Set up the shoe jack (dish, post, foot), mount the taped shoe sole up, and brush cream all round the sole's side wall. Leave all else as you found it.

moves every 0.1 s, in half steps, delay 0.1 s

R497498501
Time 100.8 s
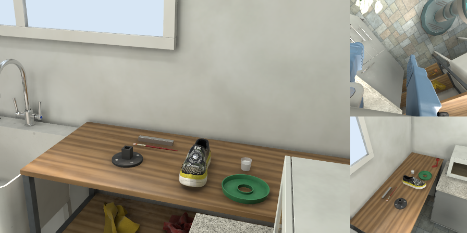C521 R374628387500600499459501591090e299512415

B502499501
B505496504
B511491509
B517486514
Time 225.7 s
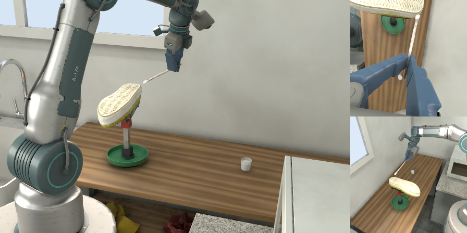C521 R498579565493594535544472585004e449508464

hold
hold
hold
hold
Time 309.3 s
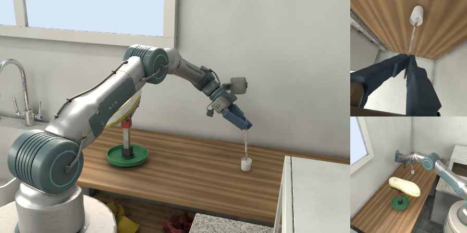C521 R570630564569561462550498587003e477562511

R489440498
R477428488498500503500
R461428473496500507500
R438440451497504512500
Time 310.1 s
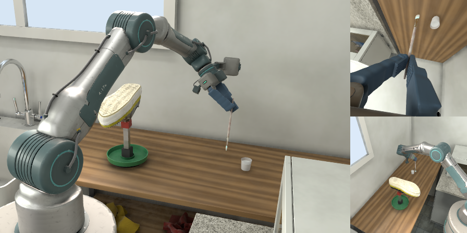C521 R550609549555573459556504583003e468537500

R410470433522532536500
R409468435524534537500
R408468437524534537500
R408466437523534538500
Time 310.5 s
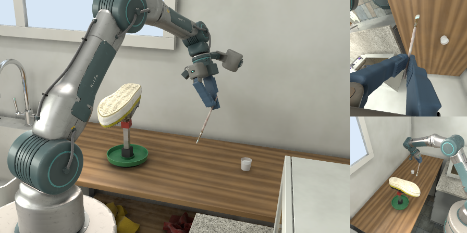C521 R531603535525590464572508569003e463522485

R408466439523534538500
R408464439523536538500
R408464439523538538500
R408462439522538540500
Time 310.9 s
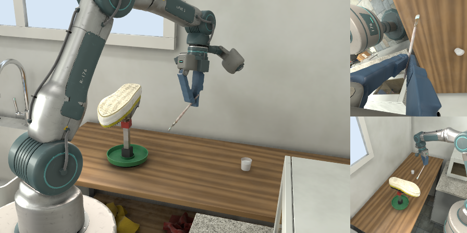C521 R512596521492597478584519551003e457511468

R410462441522538540500
R412462442522538536500
R412462442518532531500
R408466447512520522500
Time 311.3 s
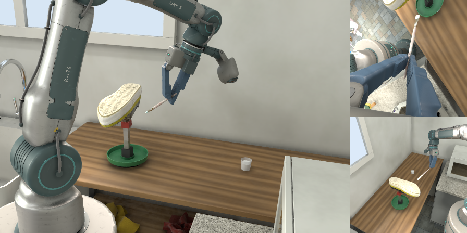C521 R493589508463593501588535532003e448504451

R411476460507510511500
R432492488503504507500
R459506509
R483508513
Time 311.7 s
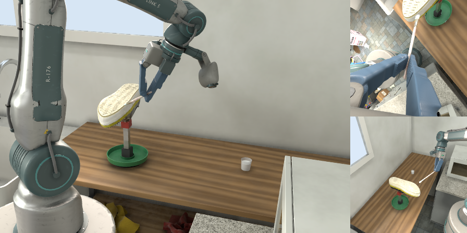C521 R477586502456589508587540528003e436501440

R495502504
hold
hold
hold
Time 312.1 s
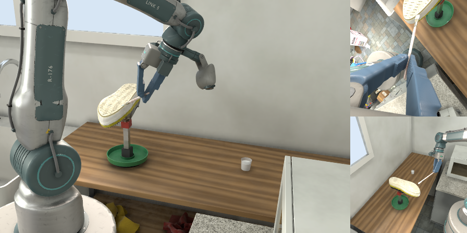C521 R475587503455589508587541528003e436501440

hold
hold
hold
hold
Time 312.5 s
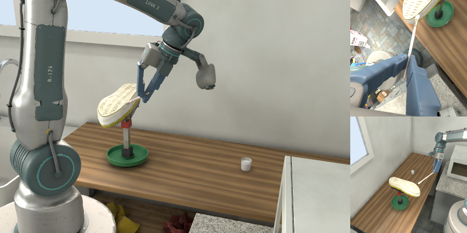C521 R476587503455589508587541528003e436501440

hold
hold
hold
hold
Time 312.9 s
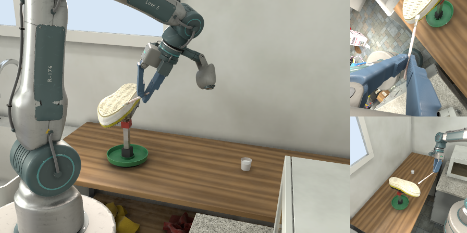C521 R476587503455589508587541528003e436501440

hold
hold
hold
hold
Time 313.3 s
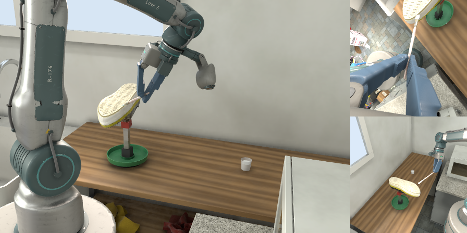C521 R476587503455589508587541528003e436501440

hold
hold
hold
hold
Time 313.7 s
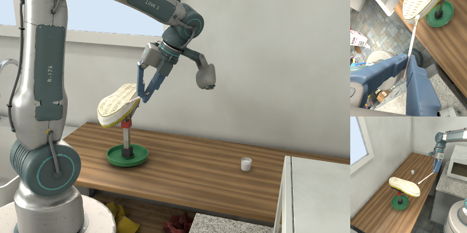C521 R476587503455589508587541528003e436501440

hold
hold
hold
hold
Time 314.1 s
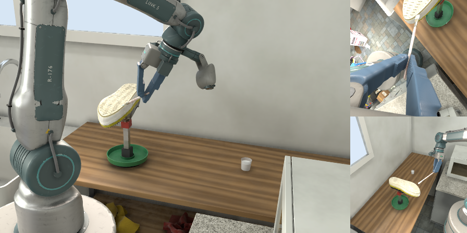C521 R476587503455589508587541528003e436501440

hold
hold
hold
hold
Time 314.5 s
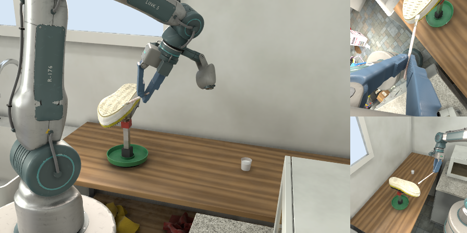C521 R476587503455589508587541528003e436501440

hold
hold
hold
hold
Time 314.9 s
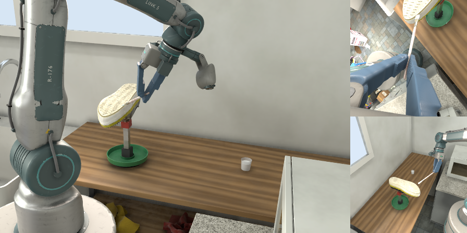C521 R476587503455589508587541528003e436501440

hold
hold
hold
hold
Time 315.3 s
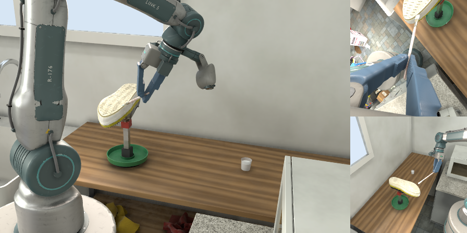C521 R476587503455589508587541528003e436501440

hold
hold
hold
hold
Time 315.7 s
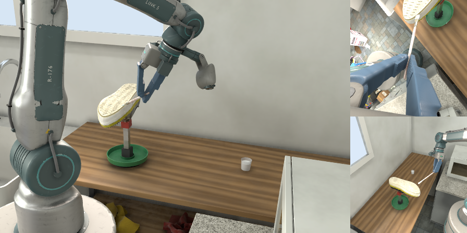C521 R476587503455589508587541528003e436501440

hold
hold
hold
hold
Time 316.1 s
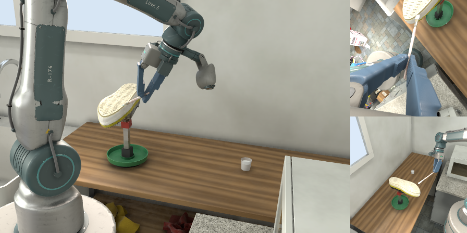C521 R476587503455589508587541528003e436501440

hold
hold
hold
hold
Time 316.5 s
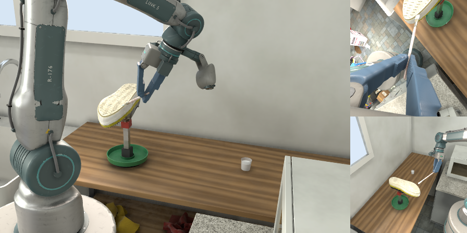C521 R476587503455589508587541528003e436501440

hold
hold
hold
hold
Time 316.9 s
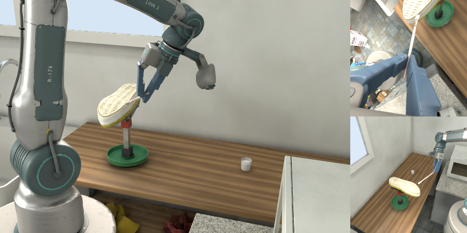C521 R476587503455589508587541528003e436501440

hold
hold
hold
hold
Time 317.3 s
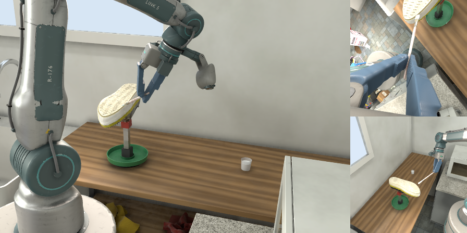C521 R476587503455589508587541528003e436501440

hold
hold
hold
hold
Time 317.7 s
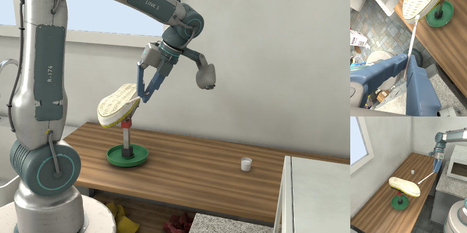C521 R476587503455589508587541528003e436501440

hold
hold
hold
hold
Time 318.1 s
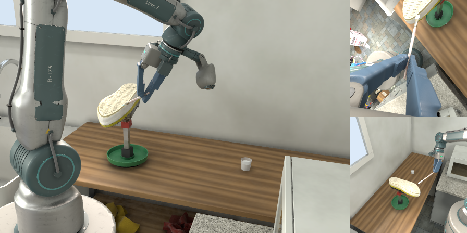C521 R476587503455589508587541528003e436501440

hold
hold
hold
hold
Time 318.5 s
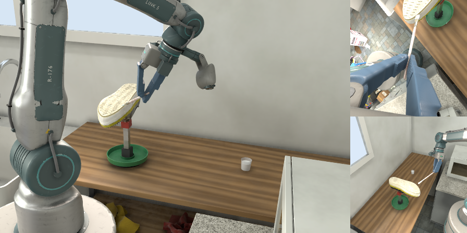C521 R476587503455589508587541528003e436501440

hold
hold
hold
hold
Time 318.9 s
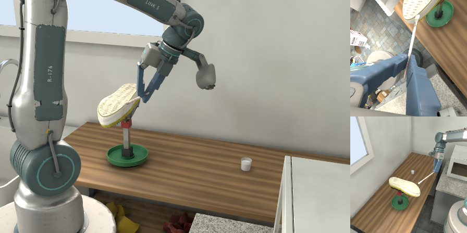C521 R476587503455589508587541528003e436501440

hold
hold
hold
hold
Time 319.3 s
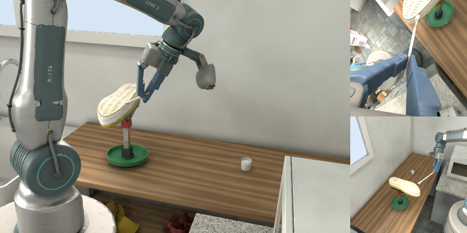C521 R476587503455589508587541528003e436501440

hold
hold
hold
hold
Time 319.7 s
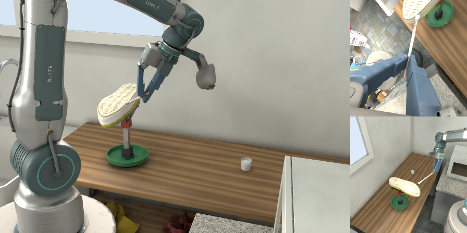C521 R476587503455589508587541528003e436501440

hold
hold
hold
hold
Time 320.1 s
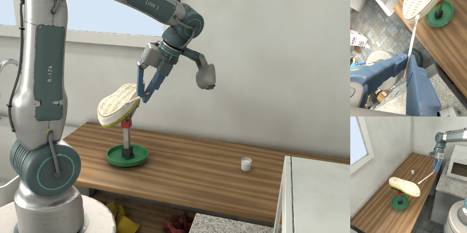C521 R476587503455589508587541528003e436501440

hold
hold
hold
hold
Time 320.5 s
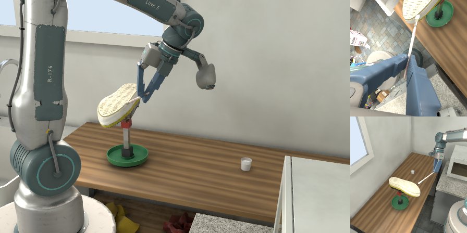C521 R476587503455589508587541528003e436501440

hold
hold
hold
hold
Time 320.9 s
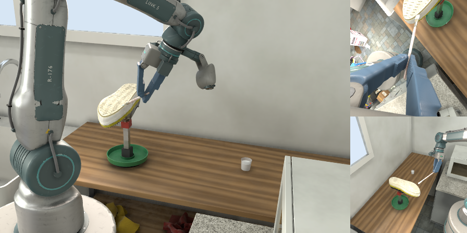C521 R476587503455589508587541528003e436501440

hold
hold
hold
hold
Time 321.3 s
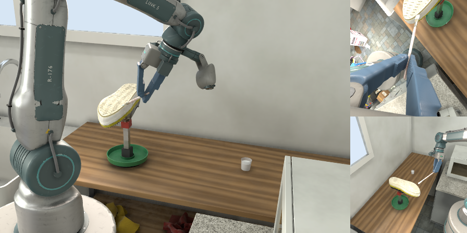C521 R476587503455589508587541528003e436501440

hold
hold
hold
hold
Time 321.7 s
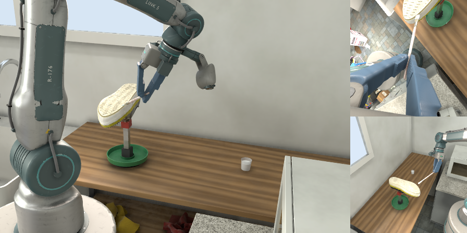C521 R476587503455589508587541528003e436501440

hold
hold
hold
hold
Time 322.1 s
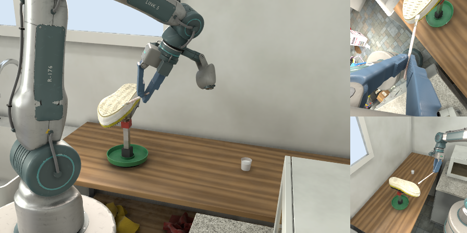C521 R476587503455589508587541528003e436501440

hold
hold
hold
hold
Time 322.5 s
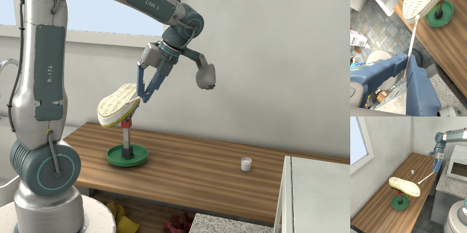C521 R476587503455589508587541528003e436501440

hold
hold
hold
hold
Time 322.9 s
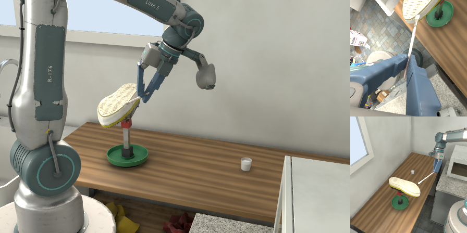C521 R476587503455589508587541528003e436501440

hold
hold
hold
hold
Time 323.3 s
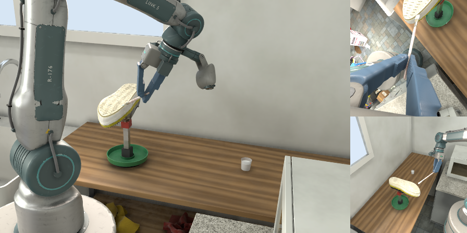C521 R476587503455589508587541528003e436501440

hold
hold
hold
hold
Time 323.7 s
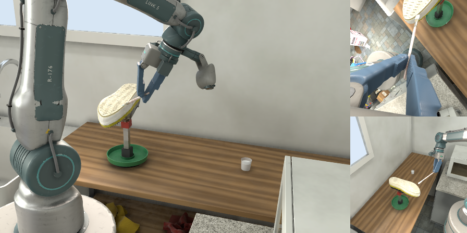C521 R476587503455589508587541528003e436501440

hold
hold
hold
hold
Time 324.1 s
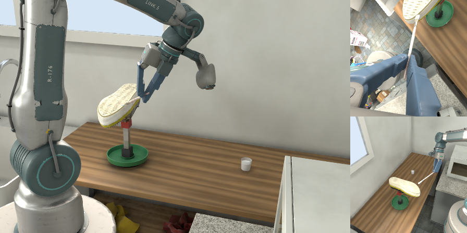C521 R476587503455589508587541528003e436501440

R497506498
R498516496
R497528493
R495536492499500497500
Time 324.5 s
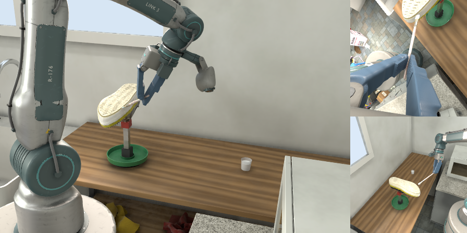C521 R475591503455589508587541528003e436501441

R492532495
R485522498
R476508501
R469500500
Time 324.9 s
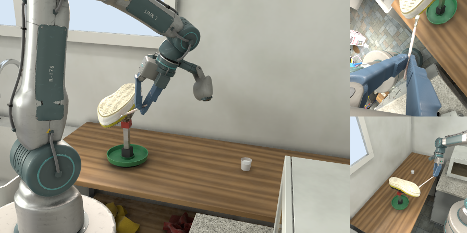C521 R474596502456590508587540528003e436501441

R464504489
R463510479500502500500
R463512479
R464510482
